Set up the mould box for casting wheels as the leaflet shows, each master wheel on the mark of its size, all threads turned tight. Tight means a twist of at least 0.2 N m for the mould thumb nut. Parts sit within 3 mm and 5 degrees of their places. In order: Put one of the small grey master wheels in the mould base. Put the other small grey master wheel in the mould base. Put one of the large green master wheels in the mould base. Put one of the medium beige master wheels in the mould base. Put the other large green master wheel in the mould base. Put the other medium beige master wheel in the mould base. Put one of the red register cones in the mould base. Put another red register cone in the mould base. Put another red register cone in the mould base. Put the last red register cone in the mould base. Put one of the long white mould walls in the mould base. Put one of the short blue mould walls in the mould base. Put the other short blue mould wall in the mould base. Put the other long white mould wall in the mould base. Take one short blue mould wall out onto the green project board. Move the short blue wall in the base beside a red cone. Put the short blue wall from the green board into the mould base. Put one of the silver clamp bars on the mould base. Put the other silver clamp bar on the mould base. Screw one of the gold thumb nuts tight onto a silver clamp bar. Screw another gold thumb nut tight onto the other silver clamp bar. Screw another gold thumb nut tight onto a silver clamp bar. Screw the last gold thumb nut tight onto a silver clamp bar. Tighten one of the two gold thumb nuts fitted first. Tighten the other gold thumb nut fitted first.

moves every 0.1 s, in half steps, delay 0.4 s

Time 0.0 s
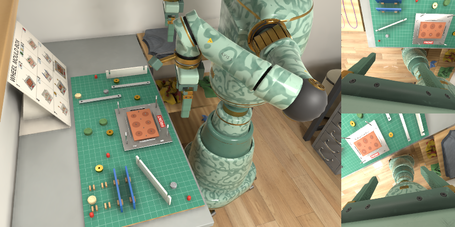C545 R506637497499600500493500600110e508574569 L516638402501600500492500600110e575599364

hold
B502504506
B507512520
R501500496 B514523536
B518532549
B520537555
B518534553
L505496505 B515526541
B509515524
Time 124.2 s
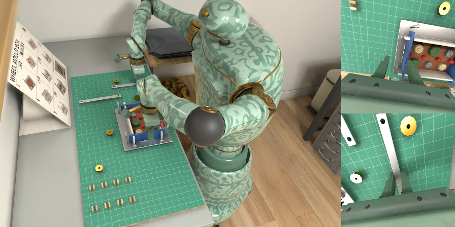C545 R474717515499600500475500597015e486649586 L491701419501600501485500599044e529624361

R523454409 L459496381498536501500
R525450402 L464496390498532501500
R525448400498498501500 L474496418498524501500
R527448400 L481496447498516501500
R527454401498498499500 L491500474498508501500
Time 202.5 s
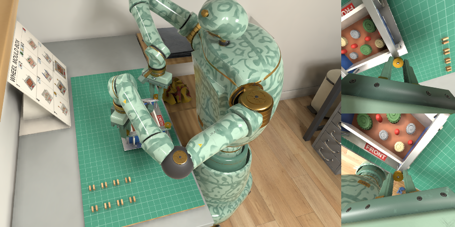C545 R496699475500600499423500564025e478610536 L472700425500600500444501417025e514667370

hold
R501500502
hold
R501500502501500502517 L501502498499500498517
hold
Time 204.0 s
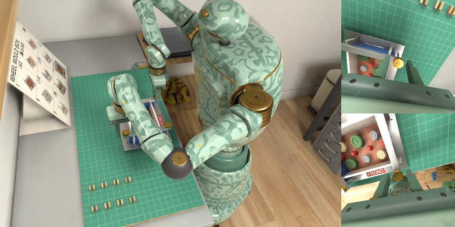C545 R496698475499600499457500590042e477610537 L472700425501600500414501448042e514663369

R502500499501378502500 L501498502500378500500
R502500501500378500500 L501498502500378500500
R502500501500378500500e479556508 L501498502500378500500
R502500501500378500500 L501498502500378500500
R504500501500378500500 L501498502500378500500
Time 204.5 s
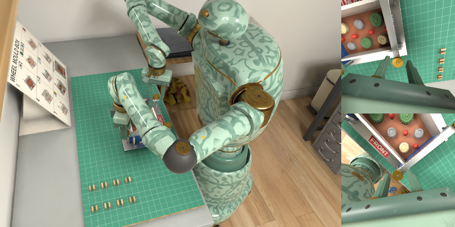C545 R496698475499600499400499502042e470624539 L472700425500600500508500400042e515652367

R502500501501378502500 L499496502500378500500
R502500501501378502500 L500498500500378500500
R501500502500378500500 L500498500500378500500
R501500502500378500500e491556498 L500498500500378500500
R501500502500378500500 L500498500500378500500
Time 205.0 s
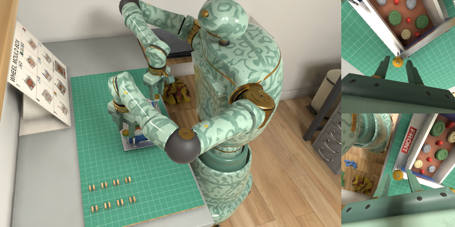C545 R497699475500600500454500411042e466637540 L472700425500600500593500463042e516640368

R501500502500378500500 L500498500502378499500
R500498500500378500500 L502498499500378500500
R501500502500378500500e500554492 L502498499500376500500
R500500500501378502500 L502498499500378500500
R500500500500376500500 L500500500500378500500
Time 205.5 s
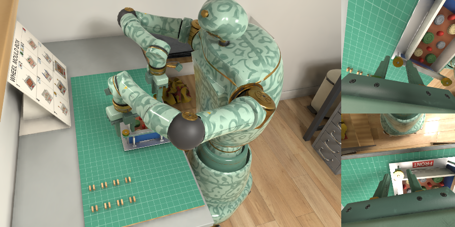C545 R497699476500600500559500419042e464650539 L471700425501600500575500566042e517629371

R500500500500378500500 L502500499500378500500
R498500501500378500500e501520496 L502500499500378500500e502486508
R500502500500378500500 L502502499500378500500e501504496
R499506498500386500460 L501506498502386499460e499506496
R499506498500426500460 L499504498500426500460
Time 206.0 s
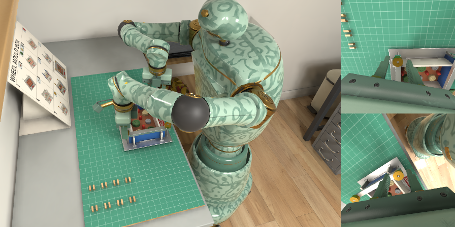C545 R497698476500600500599500517042e464663537 L471700425501600500474500597042e519618377

R502502499501472502472 L502500501500472500466
R500502500 L501500502500496500500
R500502500500510500500 L501500502500508500500
R500502500498550501500 L501500502500550500500
R502502501500596500500 L501500502500596500500
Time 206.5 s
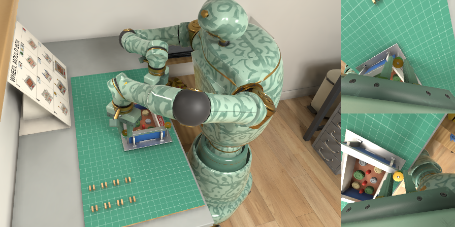C545 R496699476499600500550500587026e465669535 L471701424501600500409501541026e519618377

R502502501500620500500 L501500502502620499500
R502502501500626500500 L501500502502624499500
R502502501500626500500 L501500502500624500500
R502502501500626500500e500450508 L501500502500624500500
R502502501500624500500 L502500501500624500500
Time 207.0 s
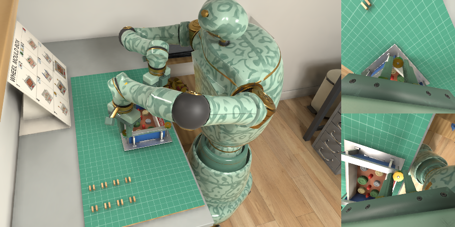C545 R496699476499600500582500557025e464662537 L471701424501600500435501576026e518624373

R502502499502624499500 L502500501502624499500
R502502499502626499500 L502500501502624499500
R502502499502626499500e506452500 L502500501500624500500
R502500499501624502500 L502500501500624500500
R500500500501624502500 L502500501500624500500
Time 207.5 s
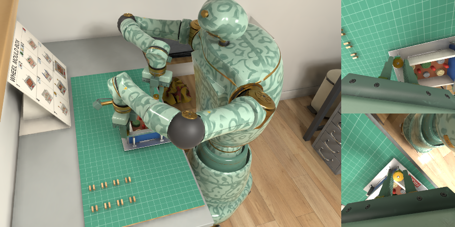C545 R497699476500600500588500452025e464649540 L471701425501600500539500592026e516636369

R500500500500624500500 L502500501500624500500
R500500500500624500500 L502500499500626500500
R500500500500622500500 L502500501500624500500
R500500500502624499500 L502500499500624500500
R500500500502626499500 L502500499500624500500
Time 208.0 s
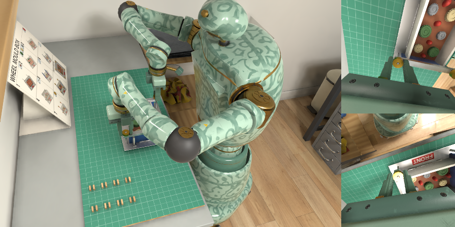C545 R497699475499600500496500400025e466635540 L471700425500600500600500506027e515646367

R500500500500624500500e517458493 L502502499500624500500
R500498500498624501500 L502502499500626500500
R498498501500624500500 L502502499500624500500
R498498501500624500500 L502502499500624500500e499550511
R498498501500626500500 L501502498502624499500e500542508
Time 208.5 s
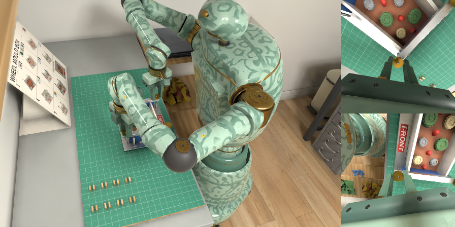C545 R497700475499600500409500459027e471623538 L472700425501600501550500413027e514657367

R498498501501624502500 L501502498502624499500e501524504
R498498501501624502500 L499502498500624500500e501510502
R499498502501624502500e535454484 L500502500500624500500e499508504
R499498504501616502500e517476495 L500500500500618500500
R499498502500576500500 L500500500500576500500
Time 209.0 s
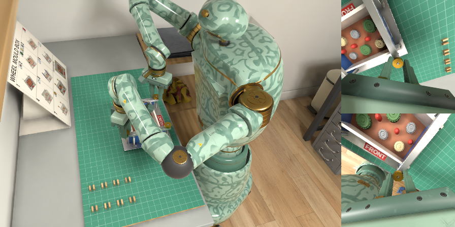C545 R497700475500600500423500563027e477610535 L472700425501600501445501417026e514666369

R501498502
L502500501500506500500
R501498502501502502500
hold
hold
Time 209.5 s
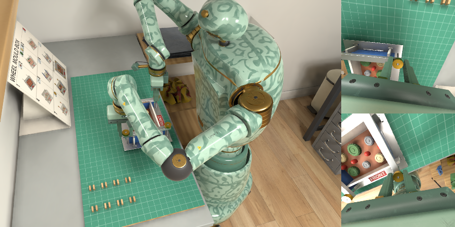C545 R496700475500600500499500600026e482604533 L471700424501600500401501489026e514669370

R501498502500500500517
hold
hold
R502498501
R502498501500496500500
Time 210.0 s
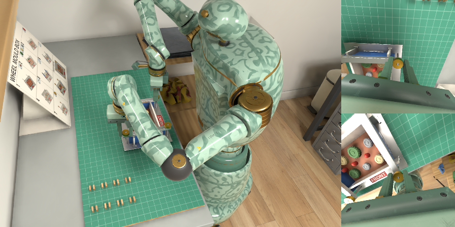C545 R496700475499600500500500600025e482604533 L471700424501600500401501490026e514669370

R502496499500472500500
R502494499500444500500
R501496498500430500500
R502504499500432500460
R502504499500456500460
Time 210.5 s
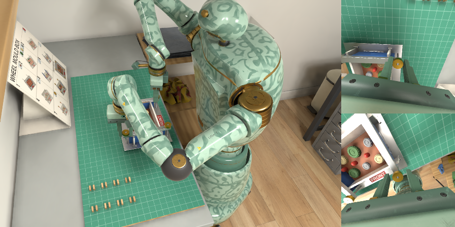C545 R496699475499600500492500600042e481605534 L471700424501600500400501490026e514669370

R502502501500484500467
hold
R501500502500508500500
R501500502500544500500
R501500504500584500500
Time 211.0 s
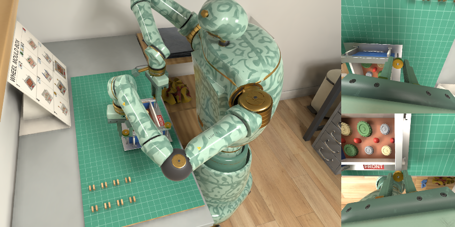C545 R496699475500600500450500587025e477610536 L471700424501600500400501490026e514669370

R501500504501608502500
R501500504502606501500e521474484
R501500504502568499500
R501500502500530500500
hold
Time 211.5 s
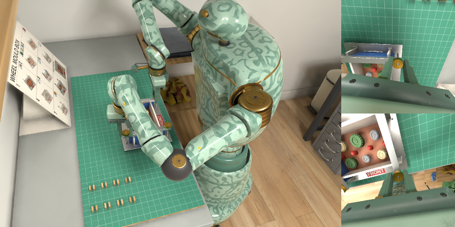C545 R496700475499600499496501600026e482605534 L471700424500600500400500490026e514669370

hold
R501500502500500500516 L502500501500500500516
hold
hold
hold
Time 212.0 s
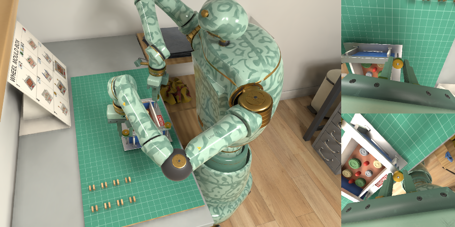C545 R496700475499600500526500597026e483603533 L471700424500600500400500490026e514669370

R502496499 L500496500
R502482499 L500484500
R500470500500494500500 L502472501500494500500
R490476503500464500500 L513474501500462500500
R482490503500428500500 L522488498500424500500
R473498501500404500500 L528496497500396500500
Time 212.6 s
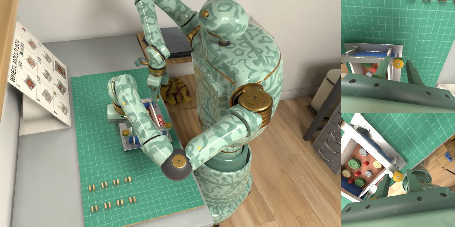C545 R496698475499600500526500597042e483603534 L471700424501600500400501490042e514669370

R471498502500392500500 L532496497500384500500
R472498503500386500500 L537496498500380500500
R472500503500384500500 L537496498502380499500
R471500502500386500500 L534496497502380499500e519460480
R471498502501386502500 L532496497502378499500
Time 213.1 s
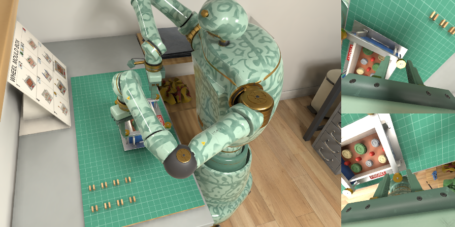C545 R491695476499600500463500593042e477611541 L477696424500600500429500429042e516657365

R472498503501386502500 L533496499499378498500
R472498505501384502500 L534496497499380498500
R471498506500386500500 L534496497500380500500
R472498503500386500500 L533496499500378500500
R473498501501386502500 L530498504501378498500
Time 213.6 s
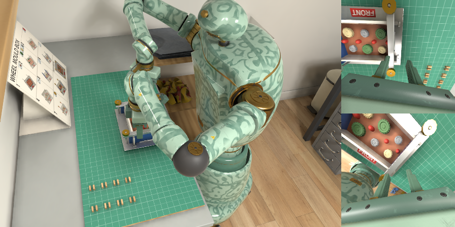C545 R484695477500600500401500515042e470626546 L486696423500600501531500405042e522645360

R473500499501384502500 L529498509501380498500
R474500495500384500500 L528500513500380500500
R476500488500386500500 L528500519500380500500
R477500485501386502500e489550482 L527500522499380498500
R479500483501386502500 L524500520501378498500
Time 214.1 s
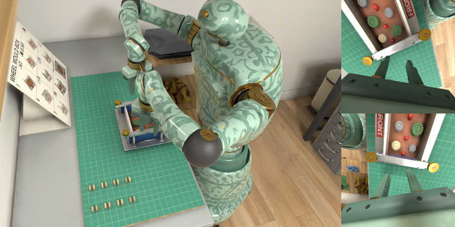C545 R476695477500600500437500422042e467639549 L494696423500600501599500483042e527633359

R476502482500386500500 L524500520502378499500
R476500482500386500500 L526498520500380500500
R476500482498386501500 L529500521500380500500
R476500482498386501500 L527500522500378500500
R476502482499386502500 L527500522502378499500e511450541
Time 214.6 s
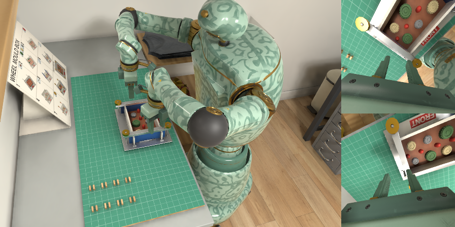C545 R469695474500600501535501406042e465651544 L500696428500600500560499580042e528619365

R476502482501384502500e501532473 L526500520502382499500e505472526
R476500480500386500500e499514475 L526500518502396499500e500484516
R476500480500388500500e501506479 L520502513502414499500e504480522
R481500482501400502500 L513510509500448500500e499486519
R484502488499420502500 L505516505e492498510
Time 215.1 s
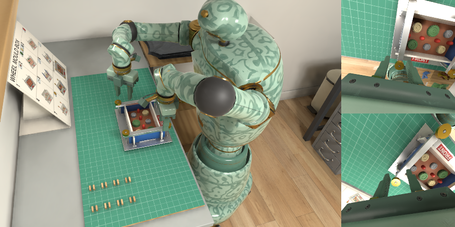C545 R463695469500600501598501482042e464662537 L507696434500600500457500590042e531606375

R490510492500454500500 L501518502e488508503
R497518497500482500500 L500514500e492506500
R502518499 L502508499e496504499
R502514499498500501460 L502502499502500499460e499502498
R500508500500502500460 L500500500502500499460e501500498
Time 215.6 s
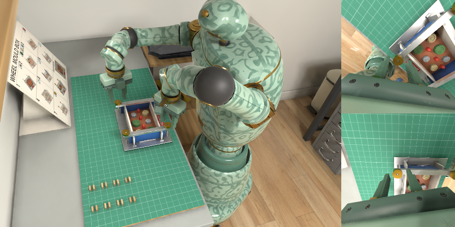C545 R458696465499600501583500556042e464666532 L510699435501600500424501565042e530604378

R500502500501502502474 L500498500500500500473
hold
R500502500500508500500 L500498500500508500500
R500502500500548500500 L500500500500548500500
R502502499500592500500 L500500500500590500500
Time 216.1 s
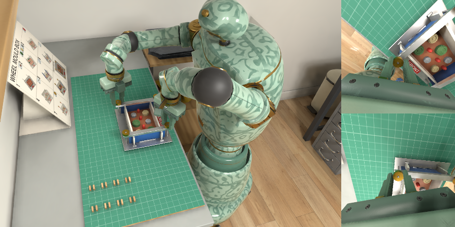C545 R458699465499600500582500558025e465669532 L510700435501600500424500565025e529604378

R502502499500614500500 L499500502500612500500
R502502501500618500500 L499500502500616500500
R502502499500618500500 L499500502500618500500
R502502499500618500500 L499500502501618502500
R502502499500618500500 L499500502501618502500
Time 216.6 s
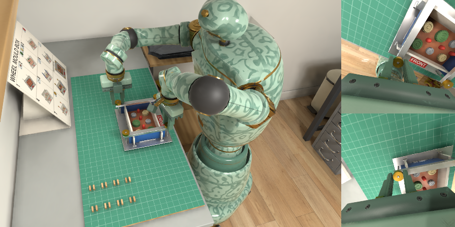C545 R458699465499600500600501508025e464663534 L510700435501600500468500595025e527610374

R502502499500618500500e501466502 L501500502500618500500
R502502499500620500500 L501500504500618500500
R502502499500620500500 L501500504500618500500
R502500499500618500500 L501500504500618500500
R500500500500618500500 L501500504502620499500e488556487
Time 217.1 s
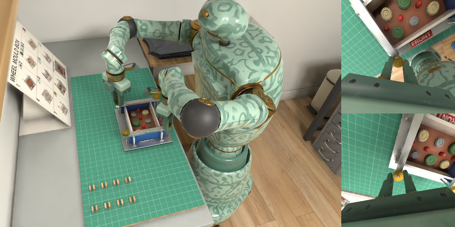C545 R459699464499600501557501418027e464653536 L510700436501600500566500575025e523622368

R500498500500618500500 L501500504502620501500
R500498500500620500500 L503498503502618501500
R500498500500620500500 L502498501501618502500
R500498500500618500500 L502500501500620500500
R500498500500618500500 L502500501500620500500e491552498
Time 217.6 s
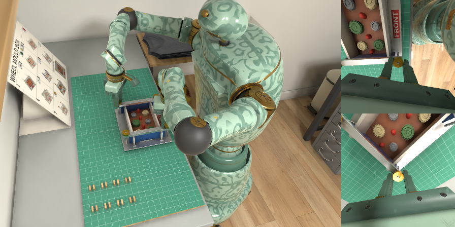C545 R458700464500600500456500410027e465643536 L510700436501600500598499479025e520635365

R500496500500618500500 L502500501500620500500
R498496501500618500500 L502500499501618502500
R498498501500620500500 L502500499501618502500
R498498501501618502500 L502502499500620500500e495554504
R498498501501620502500 L500502500500620500500
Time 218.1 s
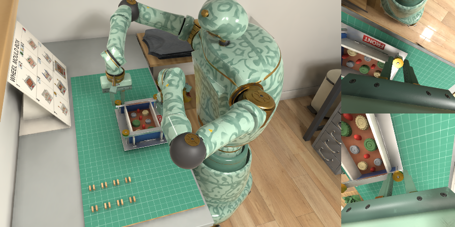C545 R458700464500600500400500494027e467632535 L510700436501600501530500405027e518647363

R499498502501618502500 L500502500500620500500
R499498504500618500500 L500502500500618500500e496552509
R499498502500618500500e511478495 L500502500500618500500
R499496502501610502500e505490496 L500502500500610500500e499524504
R499498504501572502500 L500502500500572500500
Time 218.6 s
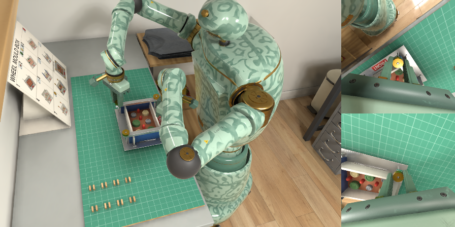C545 R458700464500600500446500584027e471621531 L510700436501600501431501427026e517659364

R502498501500530500500
R502498501 L502500499500506500500
hold
R502498501500500500517
hold
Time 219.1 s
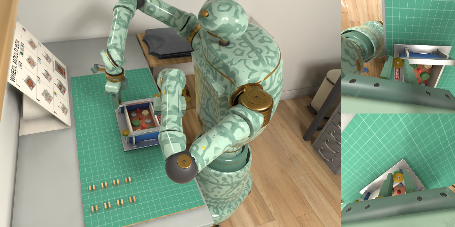C545 R458700464499600500517500599025e473618530 L510700435500600501400501493026e517665365

hold
hold
R500498500500494500500
R500496500500470500500
R502492499500444500500
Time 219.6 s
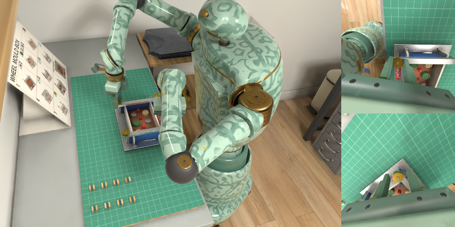C545 R458699464499600500518500598042e473618530 L510700435501600501400501493026e517665365

R502498499500430500500
R502504499500432500460
R502504499500458500460
R500500500500484500463
R501500502
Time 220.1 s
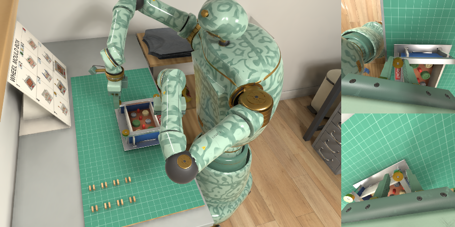C545 R458699464500600500484500599042e471621532 L510700435501600501400501493026e517665365

R501500502501506502500
R501500502501544502500
R501500504500584500500
R501500504500608500500e514470484
R501500504502606499500e511478487
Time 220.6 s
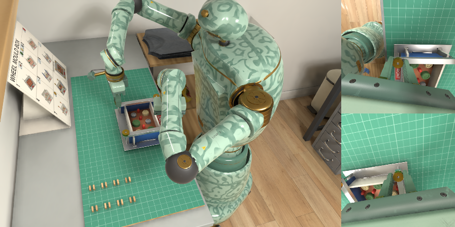C545 R458699464499600500467500594025e470623532 L510700435501600501400501493026e517665365

R501498502502568499500
R501498502500528500500
hold
hold
R501498502501502502524 L502500501500500500524
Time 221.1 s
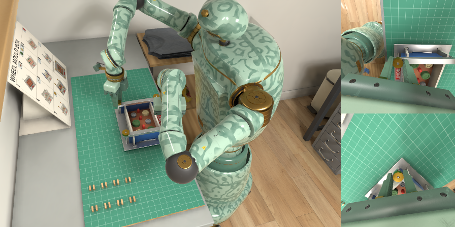C545 R458700464500600500539500592026e472618530 L510700435501600501400501493026e517665366

hold
hold
hold
hold
hold
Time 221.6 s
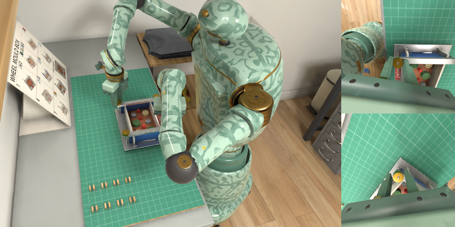C545 R458699465499600500542500591050e473617530 L510700435501600501400501493026e517665366

L500500500
hold
R502498499 L500496500
R502486499 L502482499
R503470503500498500500 L501466496500494500500
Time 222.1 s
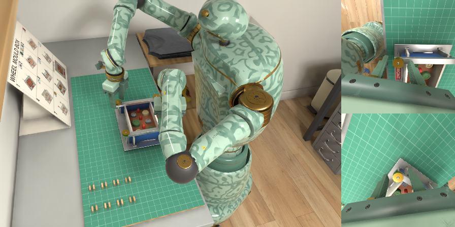C545 R458699465499600500542500591050e473617530 L510700435501600501400501493050e517665366

R506452523500490500500 L497452474500472500500
R511442549500478500500 L492444446499444498500
R517448578499464498500 L486450419499414498500
R521462600499452498500 L482462403500396500500
R522470612502446499500 L480470396498388501500
